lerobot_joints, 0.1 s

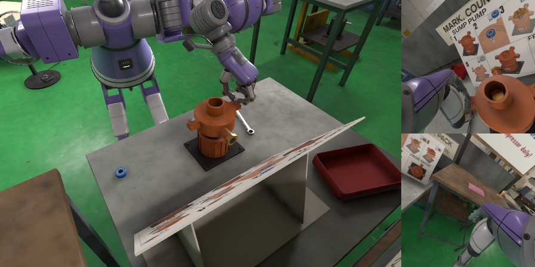R joints 28 83 48 112 87 -96 17, 420 -434 217, 0 0 -100, 100 0 0, 96, tips 15 -12 123, 21 106 124, 4 106 125, -13 107 122. L joints 147 58 -96 123 70 -98 95, 508 238 142, 0 -1 -100, -83 -56 1, 1, tips 17 -34 106, 18 -57 108, 7 -44 65, -10 -41 58. Torso joints 291. Base. Camera 959 -34 550, -66 24 -71, 36 93 -2
{"right_j1.pos": 28.5, "right_j2.pos": 83.1, "right_j3.pos": 48.0, "right_j4.pos": 112.2, "right_j5.pos": 86.9, "right_j6.pos": -96.0, "right_j7.pos": 17.1, "right_grip.pos": 100, "right_thumb_x.pos": 14.9, "right_thumb_y.pos": -12.0, "right_thumb_z.pos": 123.1, "right_index_x.pos": 21.1, "right_index_y.pos": 105.6, "right_index_z.pos": 124.2, "right_middle_x.pos": 3.9, "right_middle_y.pos": 106.3, "right_middle_z.pos": 125.3, "right_ring_x.pos": -12.6, "right_ring_y.pos": 106.7, "right_ring_z.pos": 121.6, "left_j1.pos": 147.4, "left_j2.pos": 58.0, "left_j3.pos": -96.2, "left_j4.pos": 123.0, "left_j5.pos": 70.3, "left_j6.pos": -98.3, "left_j7.pos": 95.0, "left_grip.pos": 1, "left_thumb_x.pos": 17.2, "left_thumb_y.pos": -34.4, "left_thumb_z.pos": 105.6, "left_index_x.pos": 18.4, "left_index_y.pos": -57.3, "left_index_z.pos": 108.1, "left_middle_x.pos": 6.8, "left_middle_y.pos": -43.8, "left_middle_z.pos": 65.1, "left_ring_x.pos": -9.9, "left_ring_y.pos": -40.9, "left_ring_z.pos": 57.6, "t1.pos": 290.5, "forward.pos": 0.0, "left.pos": 0.0, "turn_left.pos": 0.0}

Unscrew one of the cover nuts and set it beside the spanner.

{"right_j1.pos": 28.5, "right_j2.pos": 83.1, "right_j3.pos": 48.1, "right_j4.pos": 112.2, "right_j5.pos": 87.0, "right_j6.pos": -96.0, "right_j7.pos": 17.1, "right_grip.pos": 100, "right_thumb_x.pos": 14.9, "right_thumb_y.pos": -12.0, "right_thumb_z.pos": 123.1, "right_index_x.pos": 21.1, "right_index_y.pos": 105.6, "right_index_z.pos": 124.3, "right_middle_x.pos": 3.9, "right_middle_y.pos": 106.3, "right_middle_z.pos": 125.3, "right_ring_x.pos": -12.6, "right_ring_y.pos": 106.7, "right_ring_z.pos": 121.6, "left_j1.pos": 149.9, "left_j2.pos": 47.7, "left_j3.pos": -101.3, "left_j4.pos": 115.3, "left_j5.pos": 77.9, "left_j6.pos": -111.6, "left_j7.pos": 123.2, "left_grip.pos": 0, "left_thumb_x.pos": 18.0, "left_thumb_y.pos": -39.2, "left_thumb_z.pos": 103.7, "left_index_x.pos": 19.5, "left_index_y.pos": -50.8, "left_index_z.pos": 105.1, "left_middle_x.pos": 6.8, "left_middle_y.pos": -44.8, "left_middle_z.pos": 63.1, "left_ring_x.pos": -9.8, "left_ring_y.pos": -41.1, "left_ring_z.pos": 57.1, "t1.pos": 290.6, "forward.pos": -0.1, "left.pos": 0.0, "turn_left.pos": 0.0}
